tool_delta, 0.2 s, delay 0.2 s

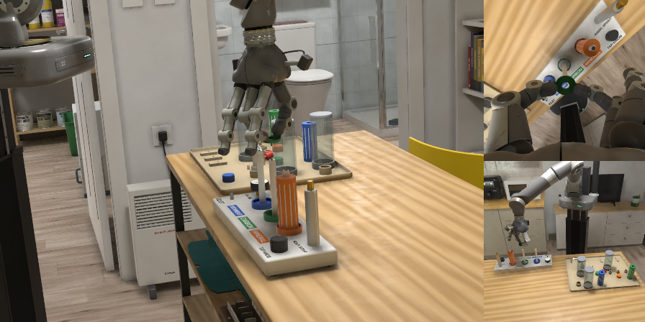R 31 341 1489, 5 100 -5, -58 -2 -81, 28, tips 0 -25 158, 30 110 168, 0 26 160, -30 110 168. Base. Camera 534, -2 25 97, 100 7 0

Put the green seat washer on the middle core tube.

R498499529500500500485t500502499i500500500m500497499r500500500 B500500500
